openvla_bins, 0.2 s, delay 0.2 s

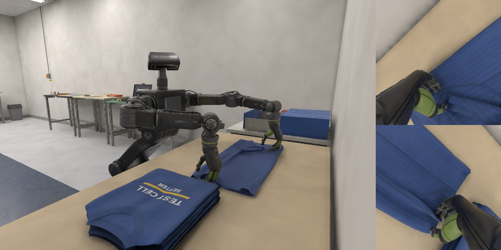R 59 195 861, -52 70 49, 66 69 -28, 33, tips 15 23 124, 21 70 125, 4 72 125, -13 71 121, -27 73 109. L 442 118 1202, -45 77 46, -71 -61 33, 32, tips 15 -23 125, 21 -70 125, 4 -70 126, -12 -71 121, -28 -72 109. Base. Camera 1202, 0 -98 -21

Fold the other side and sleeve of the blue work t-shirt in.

129 128 128 125 129 123 85 128 128 128 128 128 128 128 128 128 128 128 128 128 128 128 129 127 127 127 130 125 125 128 135 128 128 121 128 128 121 128 128 121 128 129 121 128 128 128 128
